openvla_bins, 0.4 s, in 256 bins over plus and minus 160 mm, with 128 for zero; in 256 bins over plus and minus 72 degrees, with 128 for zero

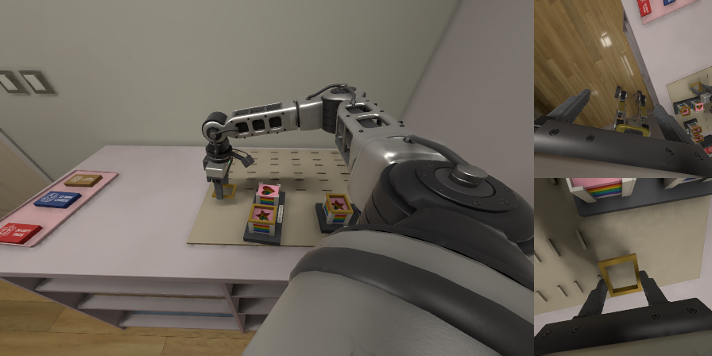R -143 33 572, -10 76 65, -7 64 -76, 55. L -470 -46 15, 0 76 64, 64 -49 59, 110. Base. Head -50 40. Camera 1314, 0 -76 -64

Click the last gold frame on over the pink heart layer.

181 104 98 127 132 131 101 128 128 128 128 128 128 255 128 128 128 128 128
